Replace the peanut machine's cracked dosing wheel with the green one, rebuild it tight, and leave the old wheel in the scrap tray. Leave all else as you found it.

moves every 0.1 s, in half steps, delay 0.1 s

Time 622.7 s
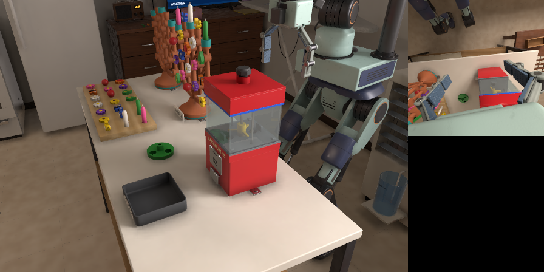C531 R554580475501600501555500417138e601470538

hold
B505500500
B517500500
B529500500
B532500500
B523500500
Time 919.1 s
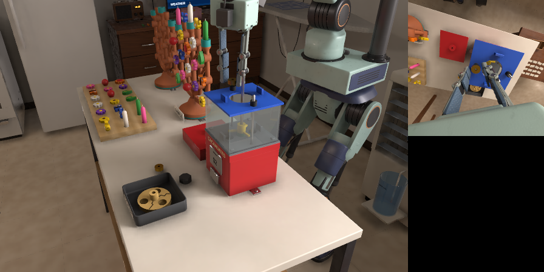C531 R517576453500600500591500459035e571480518

R500500500500394502500
R500500500500394502500
R500500502500396500500
R500500500502394500500
R498500500502394502500
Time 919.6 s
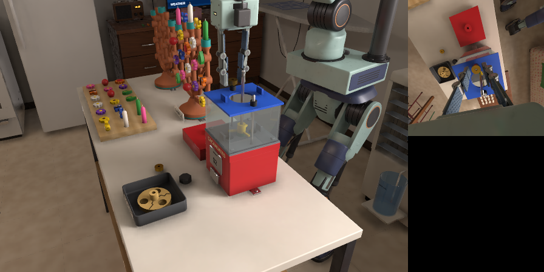C531 R517576453500600500584500555035e567480521

R500500500500394502500
R500500500500394500500
R500500500500398500500
R500500500500406500500
R500500502500422502477
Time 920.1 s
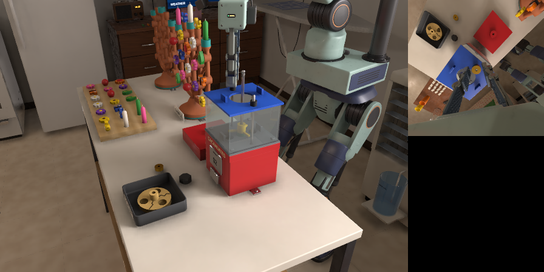C531 R517576453500600500500500600035e563481525

R500500500500446500500
R500500500500472500500
R500500500500488500500
hold
hold
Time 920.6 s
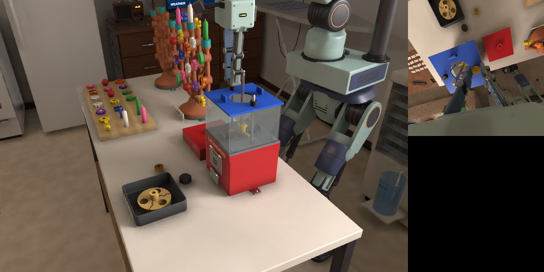C531 R517576453500600500465500594023e562482526

hold
hold
R500500500500530500500
R500500500500562500500
R500500500500584500500
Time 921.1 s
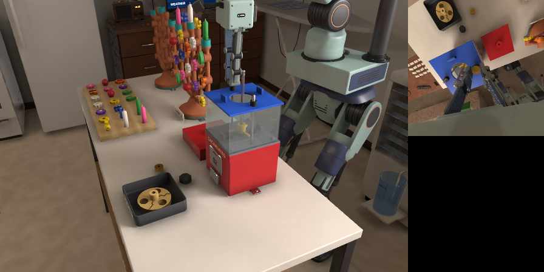C531 R517576453500600500486500599023e563481525

R500500500500600498500
R500500500500608498500
R500500498498610500500
R500500498498610500500
R500500498498608500500
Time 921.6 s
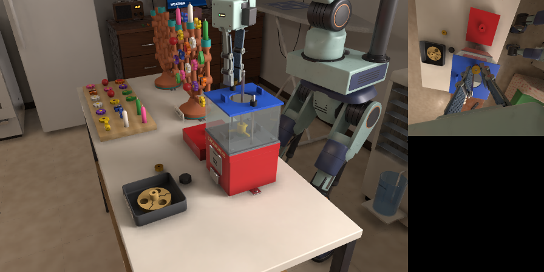C531 R517576453500600500576500565023e567480521

R500500498498608500500
R500500498498610498500
R500500498498608498500
R500500498498608500500
R500500496500610500500
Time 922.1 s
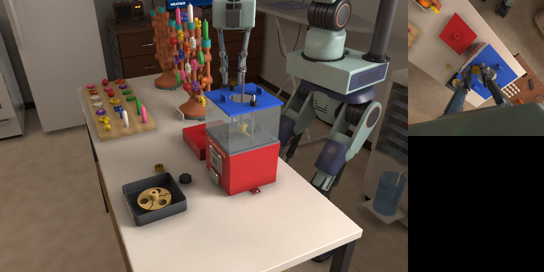C531 R518576453500600500595500469023e571479518

R500500496498608498500
R498500498498608500500
R498500498498608500500
R498500498498608498500
R498500498498610498500
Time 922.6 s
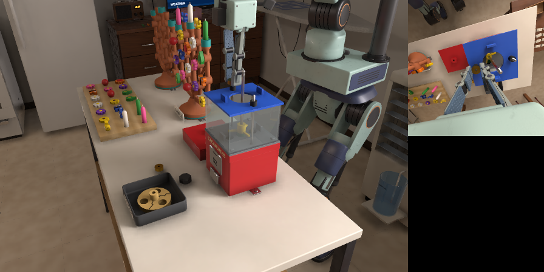C531 R518576453500600500522500402023e574479515

R498500498498608500500
R498500498498608500500
R498500498498608500500
R498500498498606500500
R498500498498608500500
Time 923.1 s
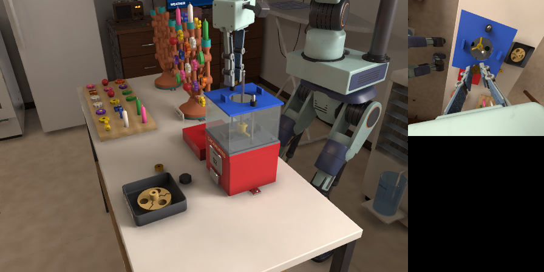C531 R518576453500600500428500431022e578480512

R498502500498608500500
R498502500498608500500
R500502500500604500500
R500502500500596498500
R500502500500582498512
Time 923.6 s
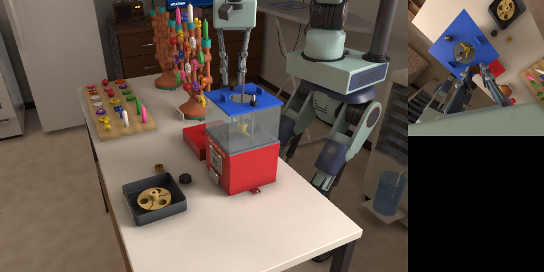C531 R517576453500600500402500521022e581480508

R500500500500542500500
R500500500500504500500
R500500500500468500500
R500500500500440500500
R500500500500418500500
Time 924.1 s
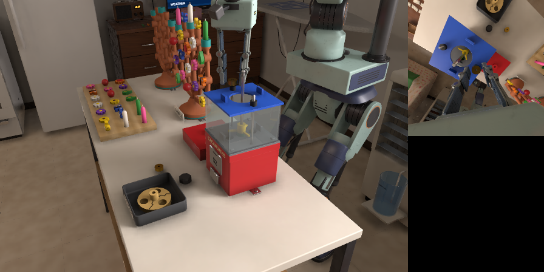C531 R517576453500600500401500517035e581480509

R500500500500402502500
R498500500500394502500
R500500500500394500500
R500500500500394500500
R500500500500392502500
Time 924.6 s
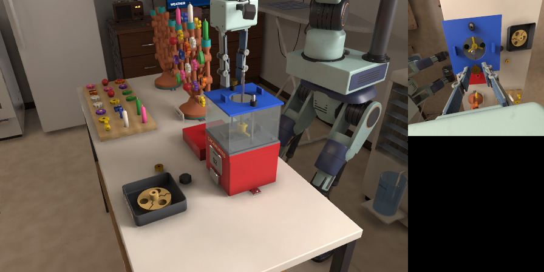C531 R517576453500600500430500428035e577480512

R500498500500394502500
R500500500502396502500
R500500500502396500500
R500500500500392500500
R500500500500394500500
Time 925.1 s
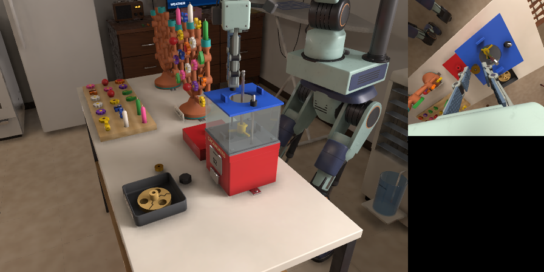C531 R517576453500600500523500403035e574479515

R500500502500394502500
R500502500500396502500
R500500500500392500500
R500500500502394500500
R500500500502394502500
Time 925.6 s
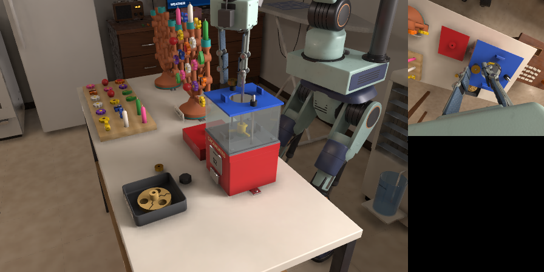C531 R517576453500600500595500468035e571480518

R500500500500394502500
R500500500500396500500
R498500500500394500500
R500500500500396502500
R500500500500394502500
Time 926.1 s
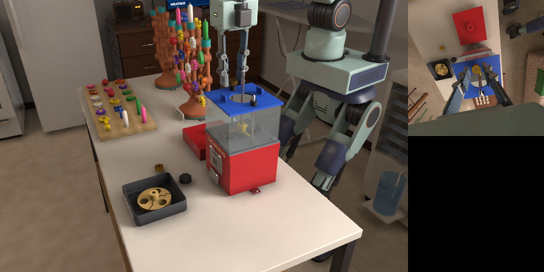C531 R517576453500600500578500563035e567480521

R500500500502392500500
R500500500502394500500
R500500500500398502500
R500500502500406502500
R500500502500422500477
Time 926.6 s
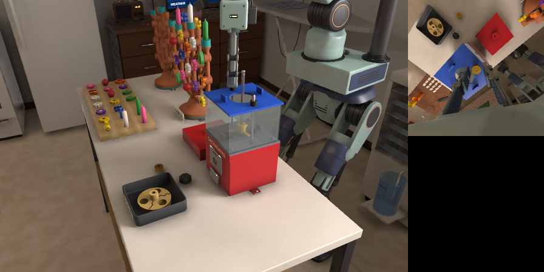C531 R517576453500600500492500600035e563481524

R500502500500446500500
R500500500500472500500
R500500500500488500500
hold
hold
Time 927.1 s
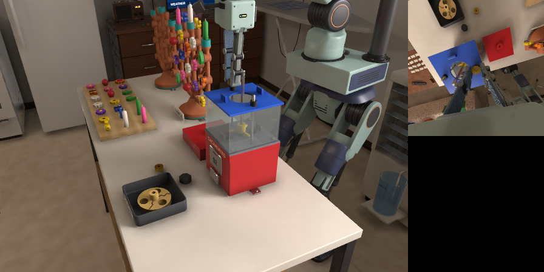C531 R517576453500600500465500594024e561482526

hold
hold
R500500500500530500500
R500500500500560500500
R500500500500586498500
R500500500500600498500
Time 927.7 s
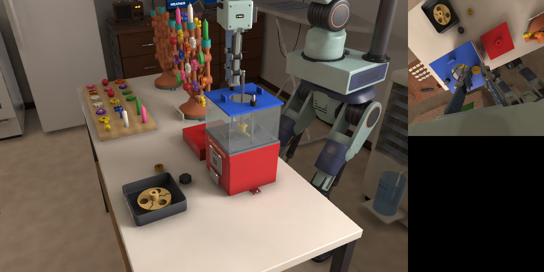C531 R517576453500600500495500600023e563481524

R500500500500606500500
R500500498500608500500
R500500498500606500500
R500500498498608500500
R500500498498608500500
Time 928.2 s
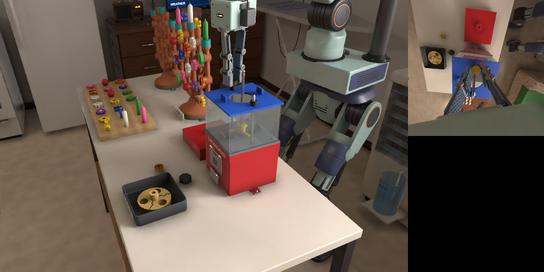C531 R517576453500600500582500558023e568480521

R500500498498610500500
R500500498498606498500
R500500498498608498500
R500500498500608498500
R500500498500608498500
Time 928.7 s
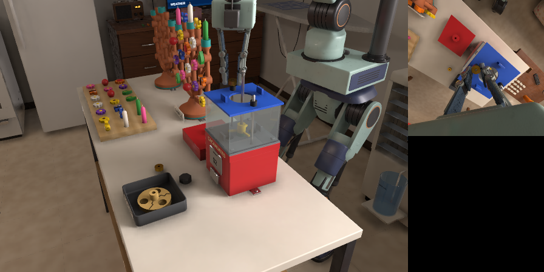C531 R517576453500600500591500459023e572480517

R500500498498606500500
R500500498498610500500
R500500498498608498500
R500500498498610498500
R500500498498610498500
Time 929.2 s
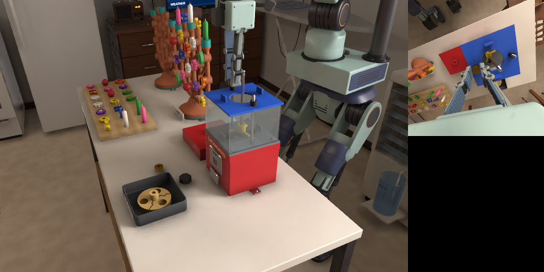C531 R517576453500600500514500401023e575480514

R500500498498610500500
R500500498498606500500
R500500498498606500500
R500500498498610500500
R500500498498610500500
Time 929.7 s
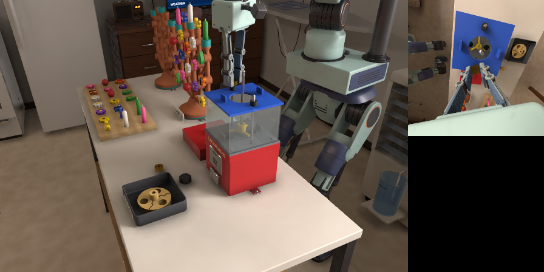C531 R517576453500600500422500438023e578480511

R500500498498606500500
R500500498498606498500
R500500498498596498500
R500500498500578500512
R500500498500542500500
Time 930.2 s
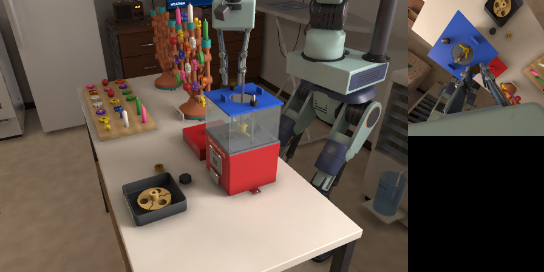C531 R517576453500600500404500527023e582481508

R500500500500506500500
R500502502500468500500
R500502500500440500500
R500500500500418500500
R500500500500402500500
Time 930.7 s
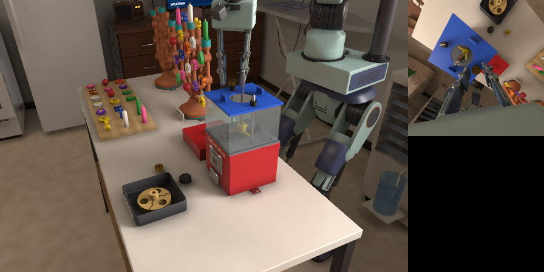C531 R517577453500600500400500508035e580480509

R500500502500396502500
R500500500500394502500
R500498500500396500500
R498500500502394500500
R500500500500394502500
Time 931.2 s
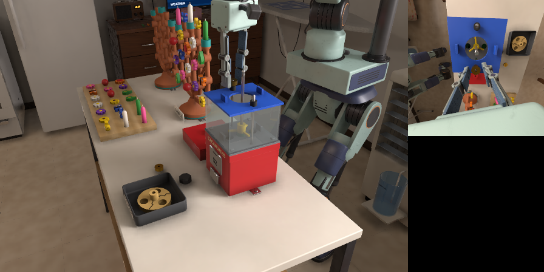C531 R517576453500600500439500421035e577480512

R500500500500394502500
R500500502500396500500
R500502502502394500500
R500500500502394502500
R500498500500394502500
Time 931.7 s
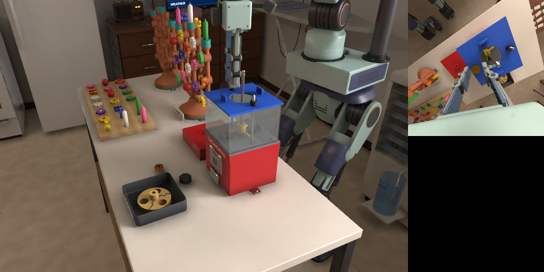C531 R517577453500600500534500406035e574480516

R500500500500394500500
R500502500500394500500
R500500500502394500500
R500500500502394502500
R500500500500394502500
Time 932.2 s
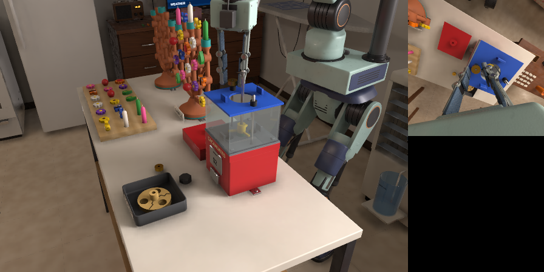C531 R517576453500600500598500479035e570480519

R500500500500394500500
R500500500500392500500
R500500500500396500500
R500500500500394502500
R500500500500394502500
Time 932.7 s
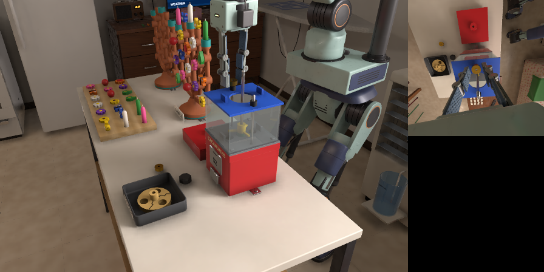C531 R517576453500600500570500571035e566480522

R500500500502396500500
R500500500502396500500
R500500500500408500500
R500500500500420502477
R500500500500446502500
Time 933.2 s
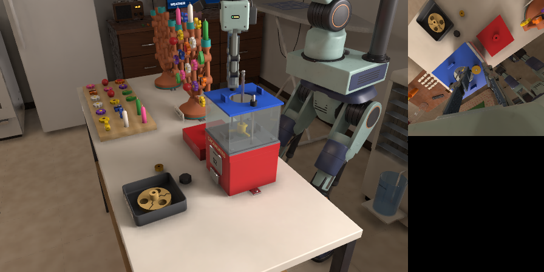C531 R517576453500600500484500599035e562482525

R500502500500470500500
R498502502500488500500
R500500500
hold
hold
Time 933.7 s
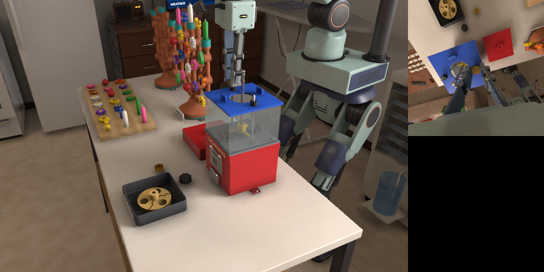C531 R517576453500600500464500593023e561482525

hold
hold
R500500500500530498500
R500500500500562498500
R500500500500586498500
R500500500498600500500
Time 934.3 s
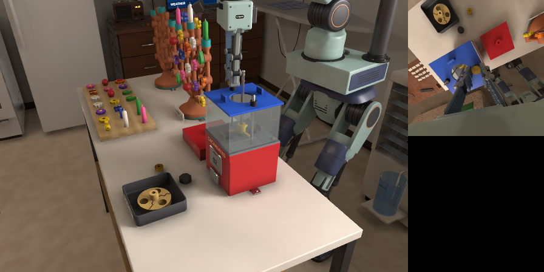C531 R517576453500600500495500600022e563481524

R500500500498608500500
R500500498498612500500
R500500498498608498500
R500500498498608498500
R500500498498610500500
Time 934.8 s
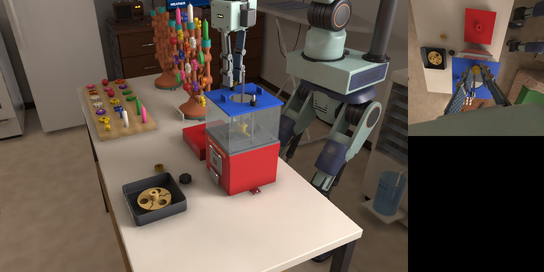C531 R517576453500600500582500557022e568480521

R500500498500610500500
R500500498498610500500
R500500498498610500500
R500500498498608498500
R498500498498604498500
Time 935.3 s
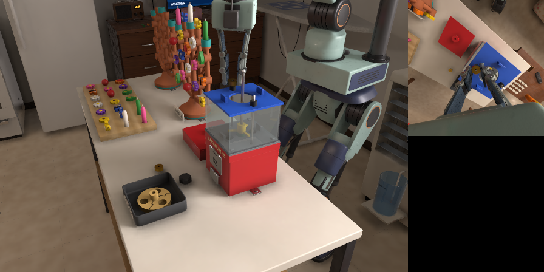C531 R518577453500600500591500458022e572480517

R498500498498594498500
R498500498500578500500
R498500498498564500500
R498500498498554500500
R498500498498552500500
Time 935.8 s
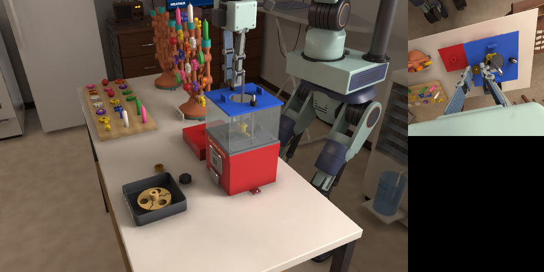C531 R518577453500600500536500407022e574479515

R498500498498552500500
R498500498498552498500
R498500498498554498500
R498500498498552500500
R498500498498552500500
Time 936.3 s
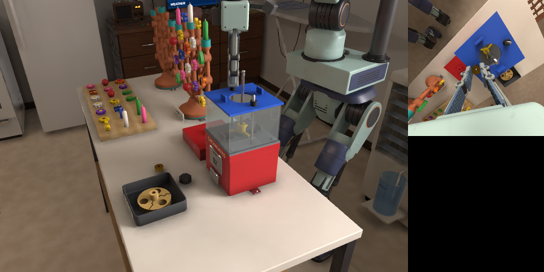C531 R518577453500600500487500401022e576480514

R498500498498554500500
R498500498500552500500
R500500500500480500500
hold
hold
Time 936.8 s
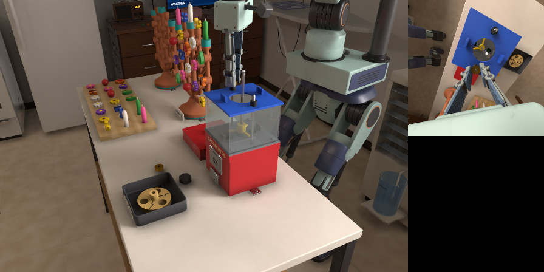C531 R518577453501600500470500405023e576480513

hold
hold
R500500500500514500500
R500500500500532500500
R500500500500540500500
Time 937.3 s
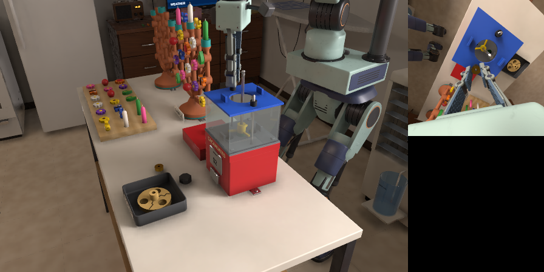C531 R518577453500600500462500408023e576480513

R500500500500542500500
R500500500500542500500
R500500500500540500500
R500500500500526500500
hold
